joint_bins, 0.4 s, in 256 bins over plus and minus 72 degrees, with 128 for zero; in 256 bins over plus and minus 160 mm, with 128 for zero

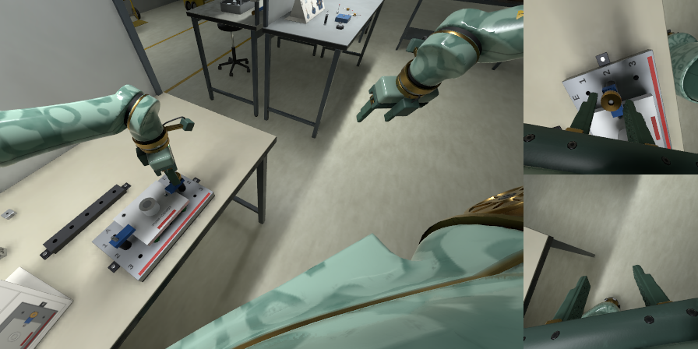R joints 18 121 -29 127 -108 53 44, 375 -479 1071, 37 -14 -92, -39 -92 -1, 64. L joints 98 10 -110 74 -108 86 -52, 525 44 948, 1 1 -100, -100 -2 -1, 39. Torso joints 363. Base. Camera 123 -33 1390, 53 -26 -80, -44 -90 0

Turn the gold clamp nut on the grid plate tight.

128 128 128 128 128 128 128 148 125 129 134 128 121 133 210 90 128 128 128 128
